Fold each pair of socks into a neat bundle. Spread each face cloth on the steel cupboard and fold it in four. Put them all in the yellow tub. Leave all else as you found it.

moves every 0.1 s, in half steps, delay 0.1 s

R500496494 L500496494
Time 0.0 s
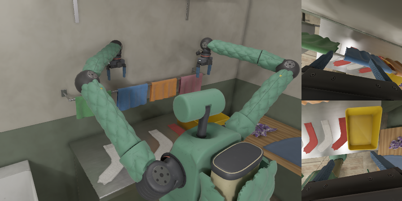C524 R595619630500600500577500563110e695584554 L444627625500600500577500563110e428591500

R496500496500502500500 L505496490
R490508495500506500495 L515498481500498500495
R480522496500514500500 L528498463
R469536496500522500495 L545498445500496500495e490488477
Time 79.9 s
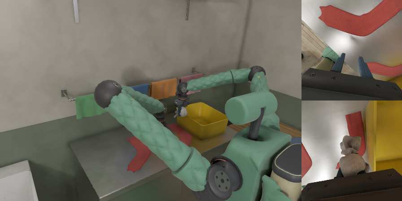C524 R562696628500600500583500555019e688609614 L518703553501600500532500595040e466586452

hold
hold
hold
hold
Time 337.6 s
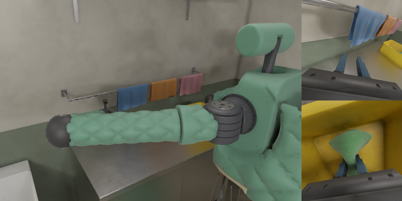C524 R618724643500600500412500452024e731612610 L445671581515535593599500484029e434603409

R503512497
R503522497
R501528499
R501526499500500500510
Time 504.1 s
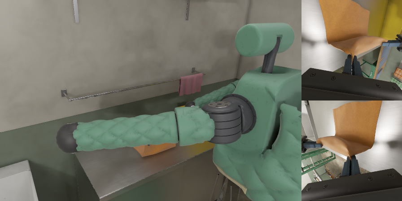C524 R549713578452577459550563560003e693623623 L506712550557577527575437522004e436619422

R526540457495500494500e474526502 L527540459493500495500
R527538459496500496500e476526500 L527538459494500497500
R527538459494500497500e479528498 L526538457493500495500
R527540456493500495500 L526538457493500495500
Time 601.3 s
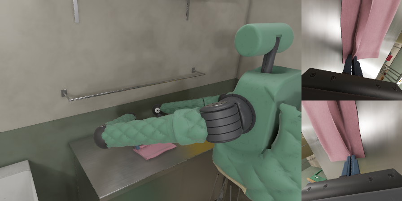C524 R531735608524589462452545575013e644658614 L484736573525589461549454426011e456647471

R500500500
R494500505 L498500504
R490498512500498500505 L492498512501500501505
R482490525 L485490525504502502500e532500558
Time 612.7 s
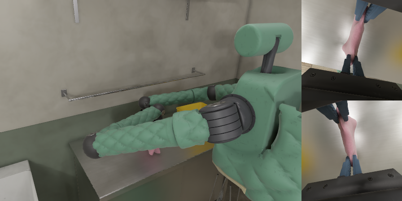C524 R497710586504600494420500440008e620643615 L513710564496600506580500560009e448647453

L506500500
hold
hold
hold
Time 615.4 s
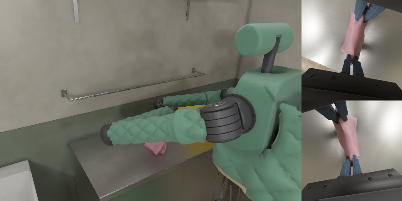C524 R511718596482596478423472443008e649651618 L528718575474596488577528558008e463649483

R525520515489500515500 L528520515489502515500e548504564
R525520515489500515500 L528522515489500515500e548490570
R526522514489500515500 L528524515489500515500e547472577
R526522517489500515500 L526522517489500515500e549464580
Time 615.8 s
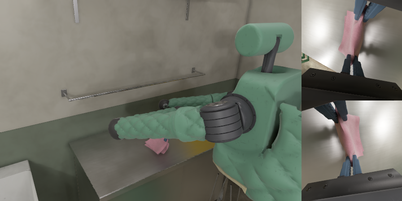C524 R516722600473592471426461445008e657654617 L533722578465592482574538555008e469648492

R525524515489500515500 L526522517491500514500e552464577
R525524515489500515500 L526524517491500514500e556464576
R525526515491500514500 L525524515491500514500e561474572
R525526515492500512500 L526524514490500512500e564496561
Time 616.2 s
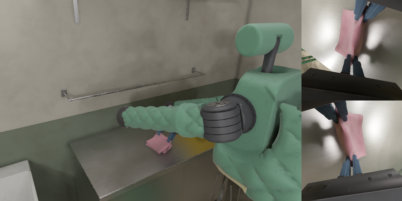C524 R521726604464586464431450448008e668658615 L538727582456587476570549552008e477639507

R522526515491500511500 L526526514491500511500e565512549
R523526516493500510500 L525528512493500510500e566506551
R522526512494500508500 L522526512494500508500e564494552
R521524511494500508500 L522522512494500508500e563502545
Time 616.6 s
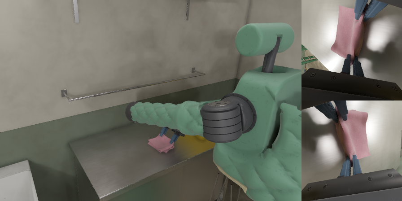C524 R527732608458581460435442451008e675661613 L543732586450582471566557549008e488637517

R515518508495500507500 L517518509495500507500
R511514506497500506500 L513512505497500506500
L504506499
hold
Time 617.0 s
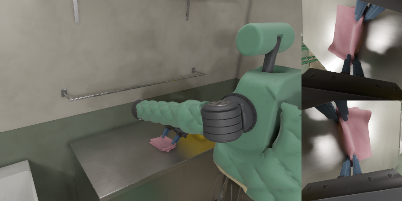C524 R530736610455578457437438453008e679663611 L546735589447579469563561547008e495636523

hold
R500500497
hold
hold
hold
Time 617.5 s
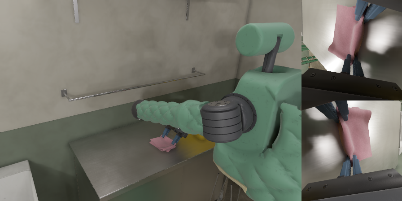C524 R530736610455578457437438453008e679663611 L546735589447579469563561547008e495636523

R497500497
hold
hold
hold
R499494496503500497500 L500496497501500499500
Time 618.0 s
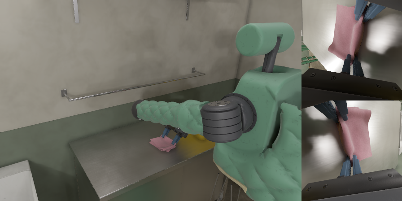C524 R529736610455578457437438453008e679663611 L546735588447579469563561547008e495636523

R496486496506500495500 L499488496504500496500
R493472493510500488500 L493474493509498489500
R492460491513500482500 L492460491512498483500
R492444491515500478500 L492446494515500478500
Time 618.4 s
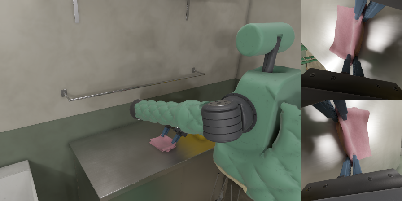C524 R529732609460583462434445450008e676659614 L545732588452583472566555550008e488634519

R497438494515502475500 L496438496516502477500e453478470
R504434499514508476500 L500436497514508479500e460476474
R511430503514514479500 L504432499512514481500e466476477
R518432508512516481500 L508432500509516481500e470476479
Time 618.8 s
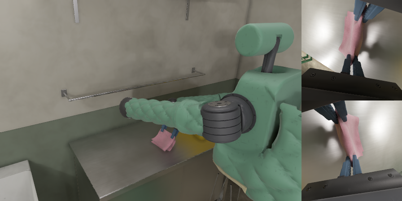C524 R528718609472592472424461448008e672650619 L545718588464592484576539552008e477626512

R519432509509516481500 L508432503508516482500
R521432511509518481500 L508432503508518482500
R524434514511518482500e465464516 L508436503511518482500
R526438514511520482500 L508438503511520482500
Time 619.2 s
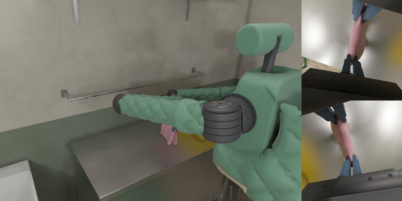C524 R533704612482597482414475456008e672640622 L546704589475597494586525544008e470619506

R531438515509522481500 L513440505509522481500
R535444517505528485500 L512444508505528485500
R537448520502532490500 L514448512502532490500
R542454521500532492500 L518454516500532492500e507486510
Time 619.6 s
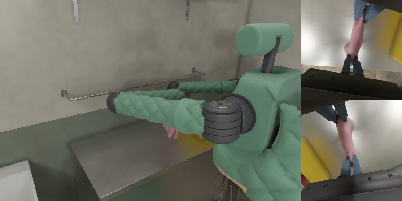C524 R539691616490599490405487471008e675633624 L548691591485599502595513529008e466614503

R546454523499534493500 L519454521500534492500e508486512
R547456524499534493500 L518456522500536492500e509488513
R550458525499534493500 L519458523500534492500e516498518
R551460526500534492500 L519462526499534493500e519502521
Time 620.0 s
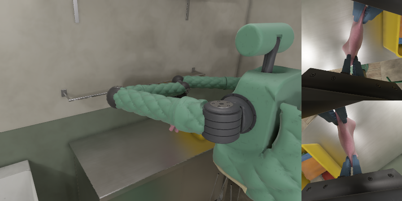C524 R549681622492599491400492495008e684628624 L552682596492600505600508505008e467609505

R553462528502534493500 L522464529500534494500
R556470528500534492500 L524472532502536493500
R556474528499534493500 L526476534502534493500
R554482529500534494500 L524482532500534494500
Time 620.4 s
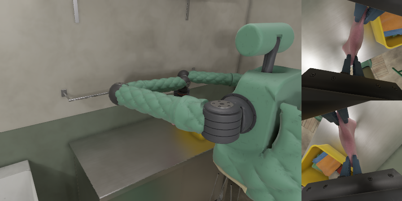C524 R561674629496600493402497519008e694623623 L556674603498600507598503481008e470607509

R553488528502534496500 L524488535502534496500
R553492528501534499500 L524492535501534499500
R553494528504536502500e521500494 L525494539503536503500
R553496528504534504500e521496494 L528494545504536504500e551504546
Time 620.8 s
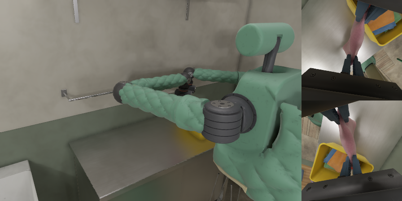C524 R571672635496600494408499540008e702621622 L560672610502600507592501460008e474606513

R554496529504534504500 L529496549504536504500
R555494530504536504500 L531496551504534504500
R554496529504536504500 L531498551506534503500
R554498529504534504500 L532498552506534503500
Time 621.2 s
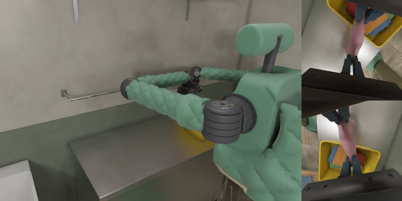C524 R583671642492600499421495561008e714618618 L566671621501600508579505439008e482604520

R553498530504532504500 L532498552504534504500
R554496532504534504500 L535498552505534506500e572512548
R555498530505534506500 L536500551508532506500e572512545
R557504532514528509500 L542506551514528509500e572516542
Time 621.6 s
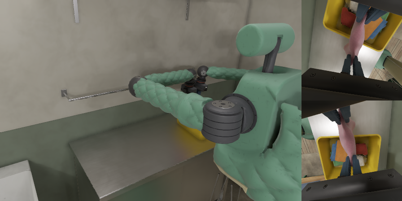C524 R594670649490599503439491578008e726615613 L573671634500599511561508422008e492604528

R557512535521522511500 L545514551521524511500e571520541
R552522533522518512500 L545522548525518512500e565522535
R550526536522516512500 L543524547524516511500
R543528531521514511500 L538528541521514511500
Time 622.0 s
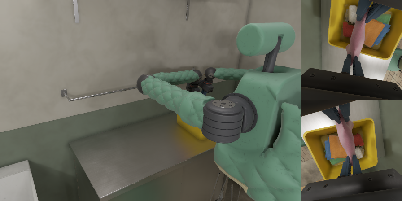C524 R607674658483597519456475586008e741610604 L583675647495597525545525414008e505603536

R534526525518514508500 L531526534518512508500
R523518516514510506500 L523520522514510506500
R514510509508506503500 L514512512510506505500
R507504502
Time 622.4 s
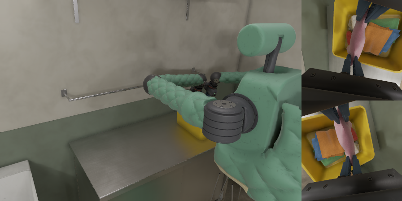C524 R614679664480593531464463586008e746609600 L589680654492593536536536414008e510605538

L503500497
R500498497501500501500
L503500497
hold
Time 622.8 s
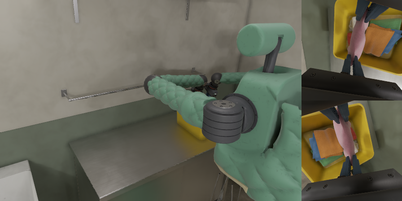C524 R615679664480593532464463586008e746609600 L590680654492593537536537414008e511605539

hold
hold
L497500494
hold
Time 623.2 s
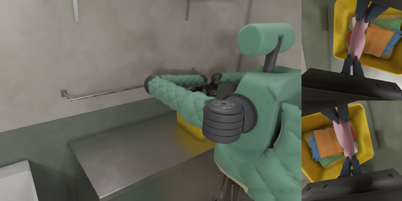C524 R615679664480593532464463586008e746609600 L590680654492593537536537414008e511605539

L497498494
hold
hold
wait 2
L502500496
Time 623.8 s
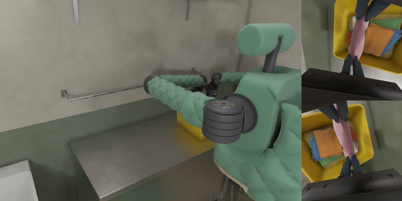C524 R615679664480593532464463586008e746609600 L589680654492593537536537414008e510605538

R500502497 L502502496
R500504497504502502500 L502504496504502502500
R500510497506502503500 L503510497506502503500
R502518496507500505500 L503518497508500503500
R502526496510500505500 L503524497508500503500
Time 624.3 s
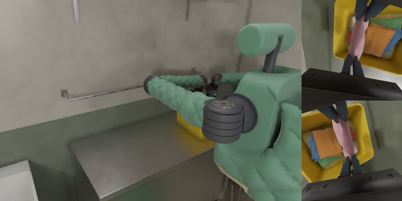C524 R615681664479592534465461585008e747609599 L589682654491592539535539415008e510606538

R500532497513500505500 L502528496510500505500e524532508
R500534497513500505500 L502530496513500505500e524532508
R503534497513500505500 L502530496513500505500e522538507
R503532494513502505500 L503532494513500505500e521538505
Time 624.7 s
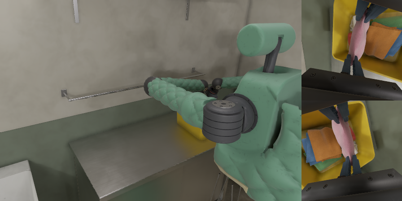C524 R615687664476589539466454582008e747610599 L590687654489589544534545418008e511608538

R502534493514500506500 L505534493515502505500
R505530490511500506500 L506530489513502505500
R509530483 L508528482508500503500
R511524476504500502500 L512524475
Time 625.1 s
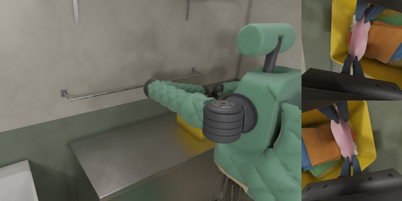C524 R615694664473584546468447578008e749611597 L590694653486584552532553422008e511611538

R512524472 L514524471
R514522471 L514522471
R514520471500500500500 L514522471499500501500
R514520471497500500500 L514520468497500500500
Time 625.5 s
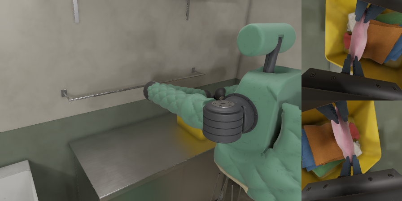C524 R618699659472584547468445577008e751611596 L593699648486584553532554423008e510614537

R515520469496500498500 L515520467496500498500e517528503
R515520469494500497500 L515520469494500497500e517526503
R517522468494500497500 L517520468494500497500
R515522467492500497500 L517522468492500497500
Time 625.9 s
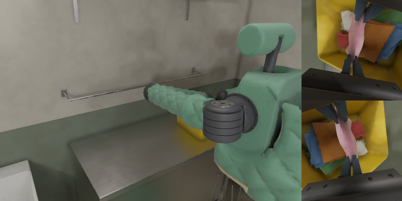C524 R621703653473585545467448579008e752610595 L596703642487586550533551421008e510616537

R515522467490500495500 L515520467489500497500
R514522468487500495500 L514522468487500495500
R515524467486502494500 L515524467486500494500
R515524469486500494500 L517526468486500494500
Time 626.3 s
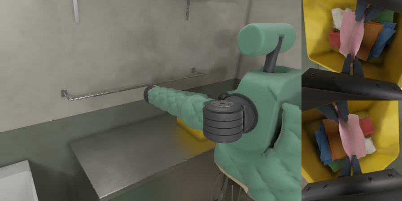C524 R625709646476590537465457583007e753610594 L600709635490590543535543417008e510621536

R514526471486500494500 L515524469485500495500
R515526472486500494500 L512526472485500495500
R512526475487500495500 L512526475486500494500e521534502
R509522481490500495500 L509520481490500495500e518528502
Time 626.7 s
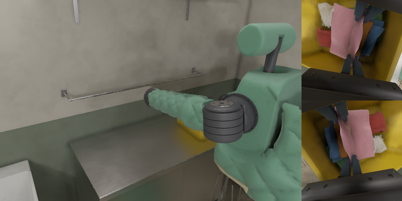C524 R628714641480594529464466587007e753610594 L603714630493594534536534413008e511625536

R506516486493500495500 L505512487493500498500
R503508492 L503508492496500498500
hold
hold
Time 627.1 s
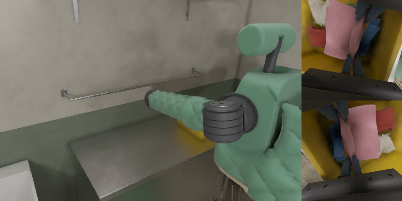C524 R629717639482595525463470588007e753611594 L604717628495595530537530412008e512626536

hold
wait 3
R503508492492500497500 L502506493492502497500
R505512490485500495521 L503512489485502495520
R505508490485500495500 L503510489486500494500
